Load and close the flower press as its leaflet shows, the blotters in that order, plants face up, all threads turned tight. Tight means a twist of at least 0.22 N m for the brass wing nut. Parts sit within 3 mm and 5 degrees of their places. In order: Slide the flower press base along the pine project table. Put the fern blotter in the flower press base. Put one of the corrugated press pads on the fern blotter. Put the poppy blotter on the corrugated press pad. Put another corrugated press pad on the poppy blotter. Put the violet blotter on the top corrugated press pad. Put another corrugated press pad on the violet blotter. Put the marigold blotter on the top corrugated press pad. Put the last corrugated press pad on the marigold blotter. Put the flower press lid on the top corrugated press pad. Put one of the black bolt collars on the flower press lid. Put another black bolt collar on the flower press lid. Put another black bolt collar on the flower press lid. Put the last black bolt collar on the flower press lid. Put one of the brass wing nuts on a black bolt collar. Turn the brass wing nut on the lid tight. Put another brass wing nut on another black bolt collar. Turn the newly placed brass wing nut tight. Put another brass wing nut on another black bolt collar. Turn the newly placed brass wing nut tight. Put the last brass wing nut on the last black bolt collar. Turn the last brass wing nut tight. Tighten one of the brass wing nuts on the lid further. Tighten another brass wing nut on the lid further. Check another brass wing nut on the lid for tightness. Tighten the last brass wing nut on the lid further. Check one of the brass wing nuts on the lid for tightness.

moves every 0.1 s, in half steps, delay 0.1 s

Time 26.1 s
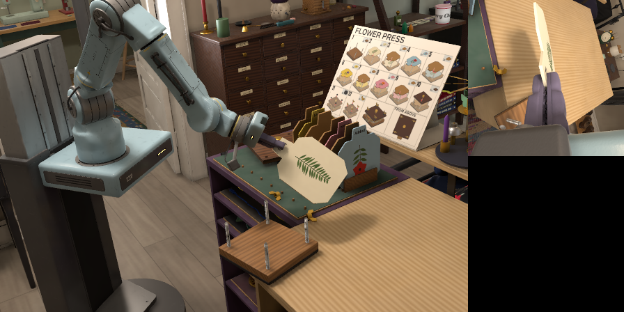C525 R514641560588543482524424439002e423551581

R452526461467512490500
R448536465468514492500
R444546469466514492500
R442552471466514494500
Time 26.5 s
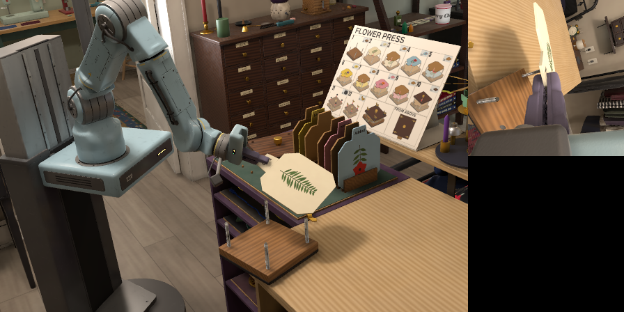C525 R501648550588527462511409461002e427559575

R441556475466512496500
R443556479468512500500
R453548486474510499500
R470532492480506499500
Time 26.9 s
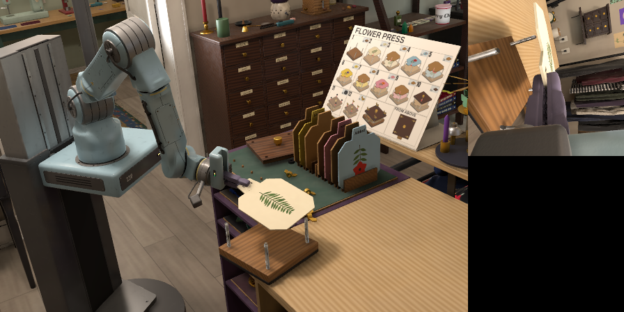C525 R490658545585516450507402481002e430570567

R486516497490502501500
hold
hold
R500498500
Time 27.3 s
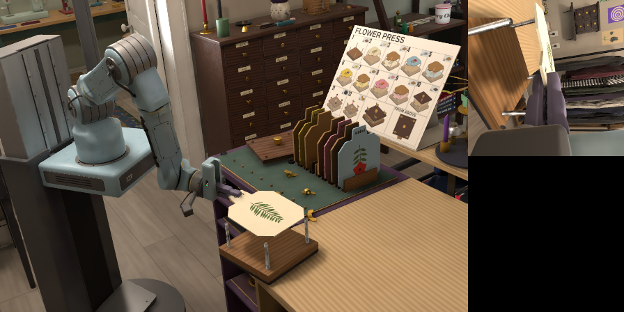C525 R486663544583512446507401490002e430577563

hold
hold
R500512496500500498500
R500528494
R500548496500502498500
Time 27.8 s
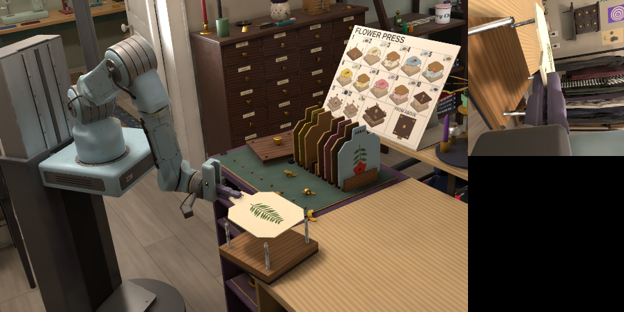C525 R485665544584511446506401490002e430578562

R500564500
R502568500
R500560500
R500542502
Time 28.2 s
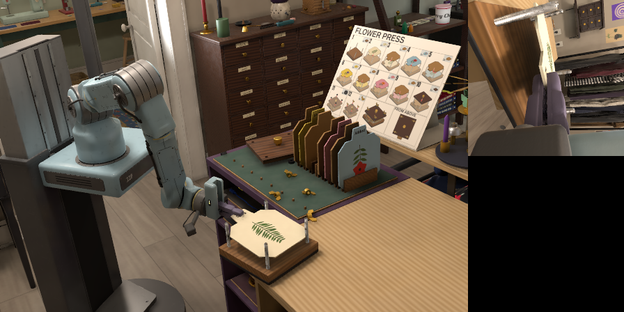C525 R486678543583510445506401490002e432591557

R500524500
R500510500
hold
hold
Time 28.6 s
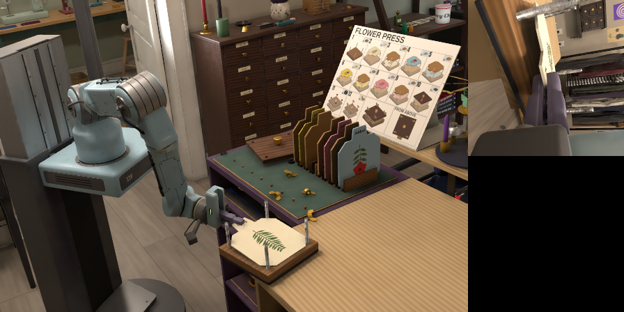C525 R486683543583510445506401490002e433598555

R500500500500500500510
R500500500500500500507
hold
hold
hold
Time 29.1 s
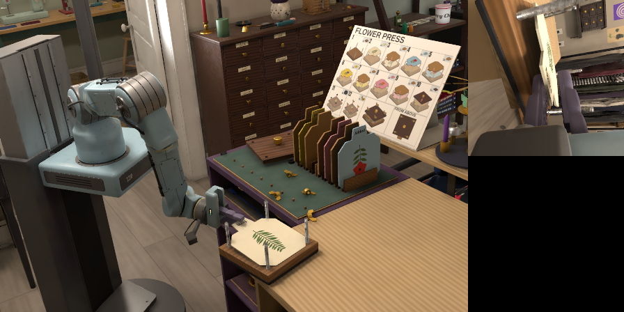C525 R486683543583510445506401490013e433598555

hold
R492504508
R483506519
R472504532
R470496536
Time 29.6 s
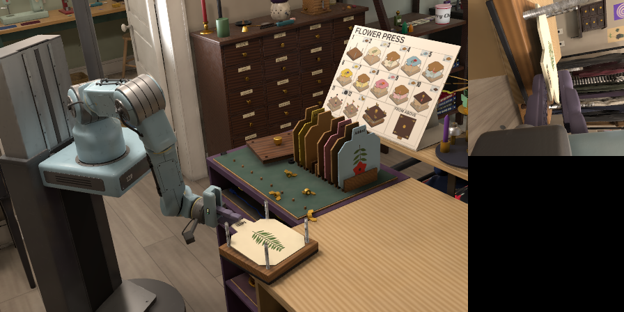C525 R483683546583510445506401490013e433599555

R491476523504500500500
R520452503512498501500e501434524
R546426494520498505500e509388552
R560406493524500507500
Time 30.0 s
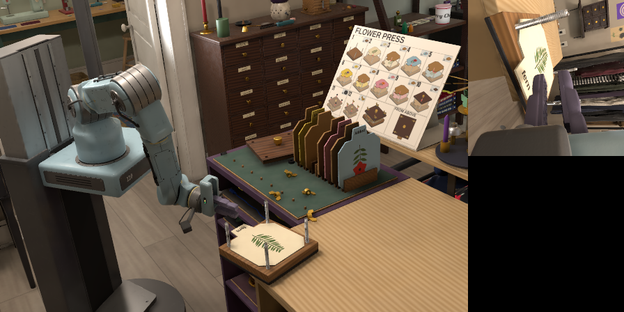C525 R483676550583514447507402484013e431593555

R570398496526500507500e509358598
R570408502528498508500e518376617
R574416506531498510500e525394629
R583430516533498512500e527420623
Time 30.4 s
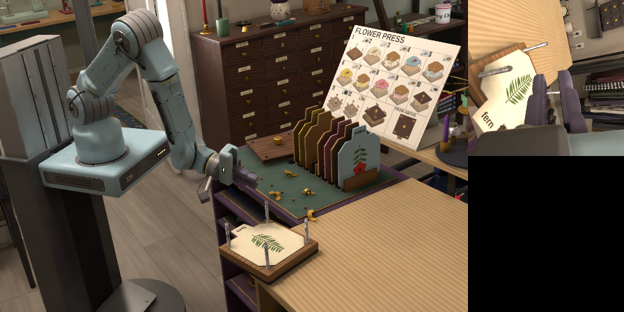C525 R499655549583529452512407464013e434565575

R587456525533498514500e525454593
R594476535535498518500e519476563
R591492547535498520500e516494531
R587502557535498522500e517504517
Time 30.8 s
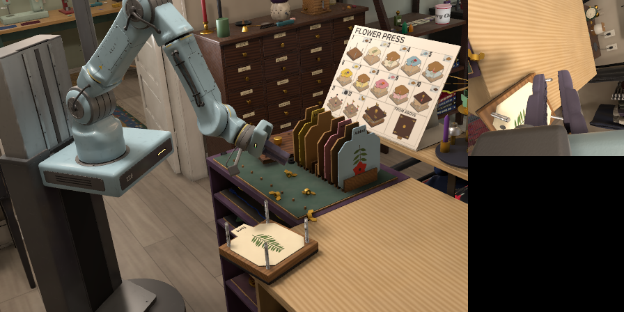C525 R519646556579549464523421443013e439553596

R584504568533498522500e521512511
R576504578531498524500
R569502586529498526500
R561502595527498527500
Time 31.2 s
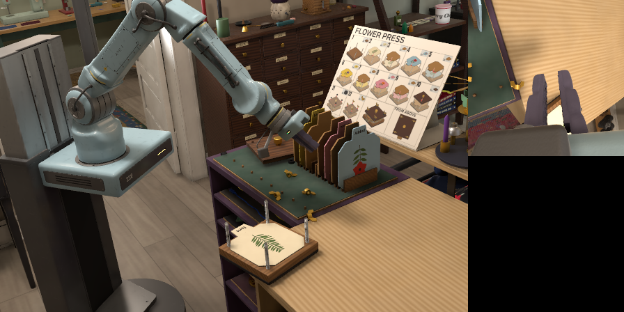C525 R536647571569569480536443426013e443555599

R554502603528498529500
R544500608526500531500
R532498612524500531500
R522494619524502531500
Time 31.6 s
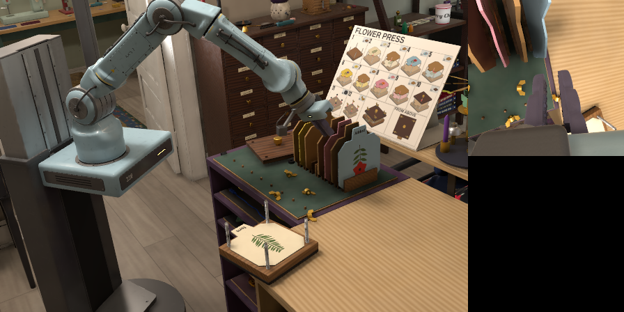C525 R547647594553585496546467418013e451559606

R510492620522502533500
R500488614518502531500
R492486609515504527500
R488488583511504521500
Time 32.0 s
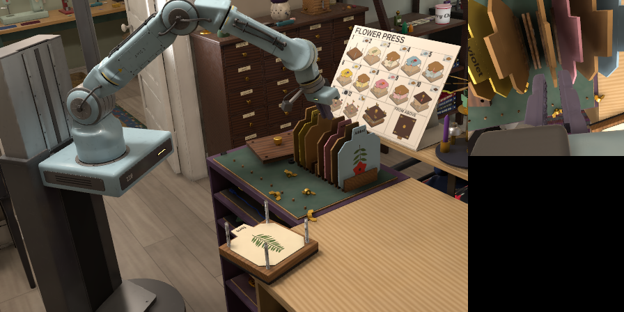C525 R549644620532594509550491414013e457563617

R491492551507502514500
R495494526504500508500
R499498510
hold
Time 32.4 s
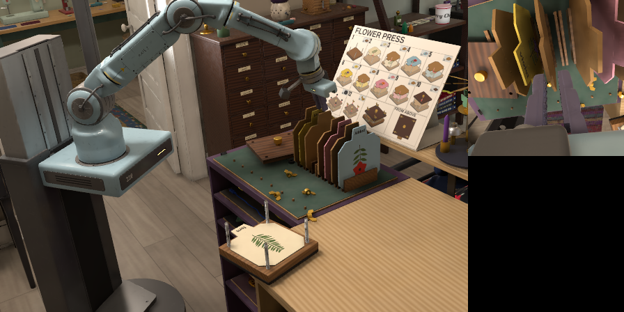C525 R547643630523596513549500413013e459563623

hold
hold
R502508504
R504520508
R508530508
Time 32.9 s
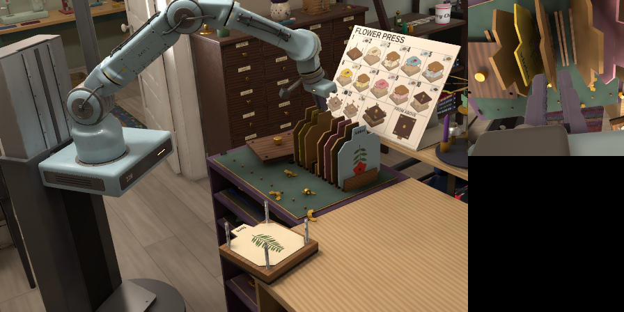C525 R547643630523596513549500413013e460564623

R508534506
R506528504
R504518504
hold
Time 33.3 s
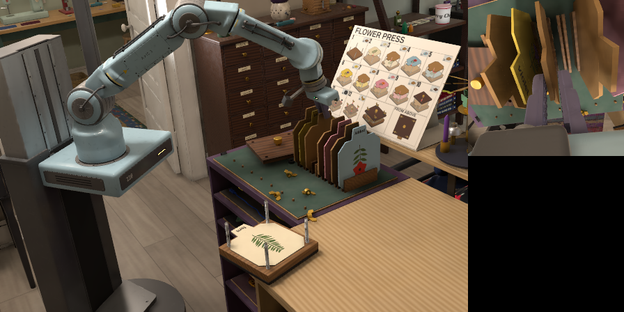C525 R549650632523596513549500413013e462567623

R500502500
hold
hold
R500500500500500500487
hold
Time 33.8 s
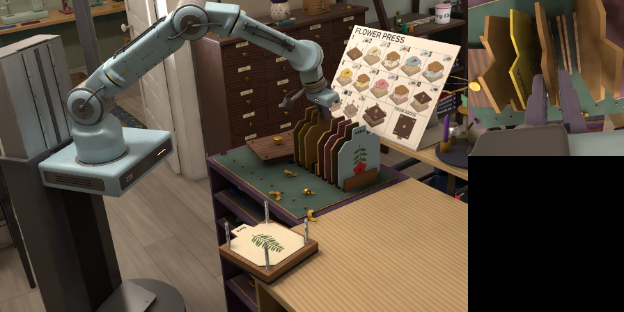C525 R549651632523596513549500413013e463568623

hold
hold
hold
hold
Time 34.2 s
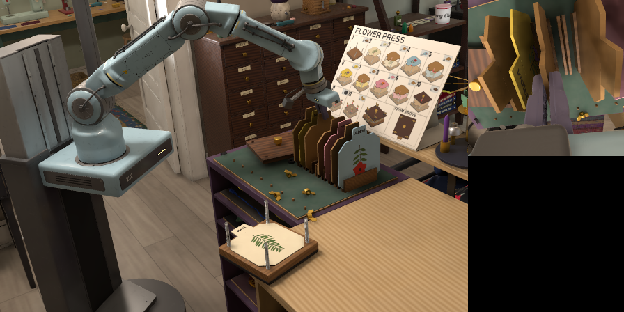C525 R549651632523596513549500413004e463568623

hold
hold
R500488500
R498470500
R492448496
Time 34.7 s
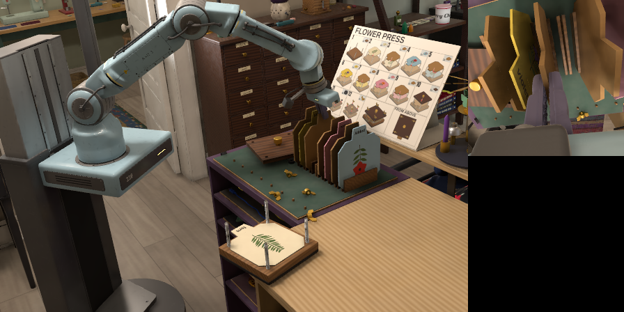C525 R549650632523596513549500413004e462568623

R483434491
R459440476
R434456461
R417466450
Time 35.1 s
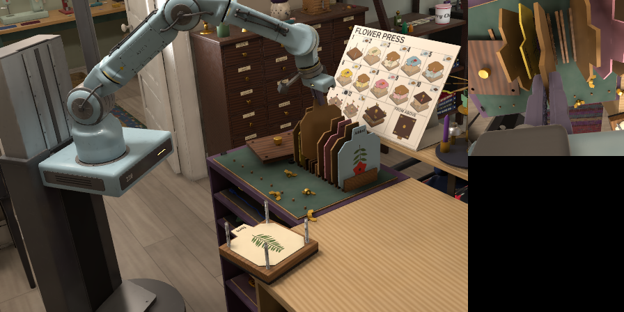C525 R545638630523596513549500413004e456560623

R411474449
R413480447
R419482440498500498500
R438488431494498492500
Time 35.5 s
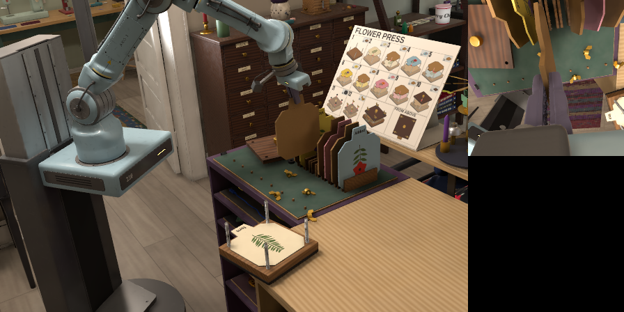C525 R526632618524596513549500413004e441546616

R460492418491496486500
R489498408487496479500
R511504405483496473500
R523506411480496471500
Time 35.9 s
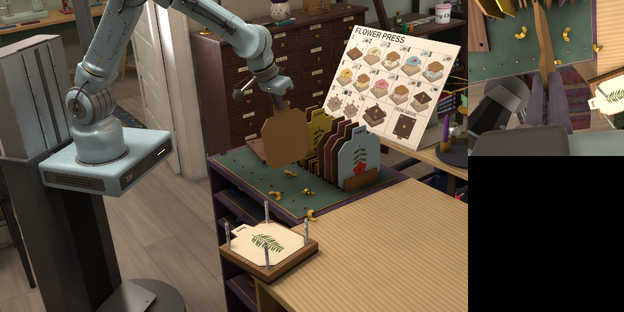C525 R517630598536593506550486415004e430541608

R525508415478496471500
R522508419476498471500
R516510421476498471500
R506514426475500473500
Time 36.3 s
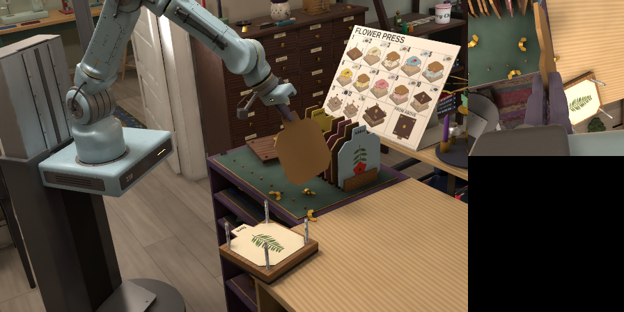C525 R522631582553585494548464420004e429543602

R496518428475500473500
R488520435473500475500
R480524433473500475500
R473526441471500478500
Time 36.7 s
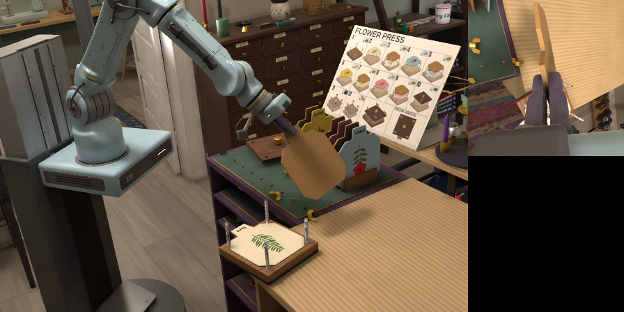C525 R522635566568570479539441429004e429545596

R463532444469502478500e504520472
R459536452469502480500
R451540453469502482500
R446542461469502482500
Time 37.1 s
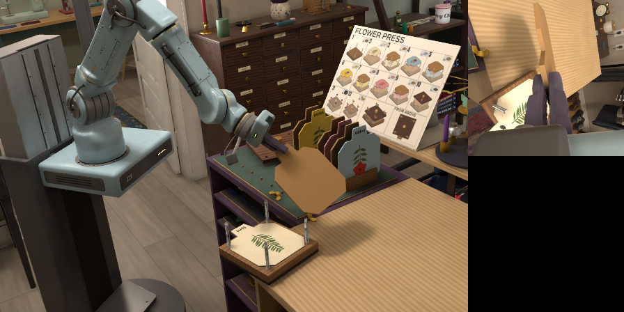C525 R514642554578552464527421445004e430550590

R440542467467502484500
R436544473465502486500
R435548479465502486500
R433548486467502486500
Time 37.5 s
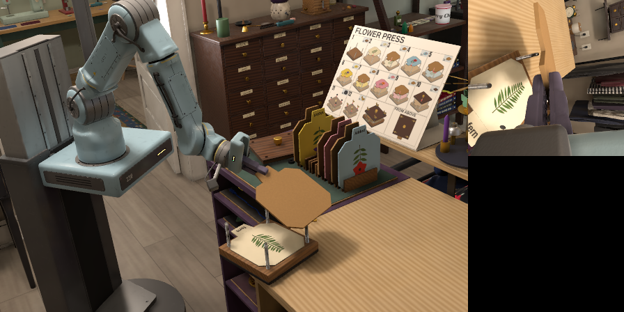C525 R501652546582532453516408466004e432559580

R435546489469502488500
R452532497476502491500
R470520500484500495500
R486508501492500498500
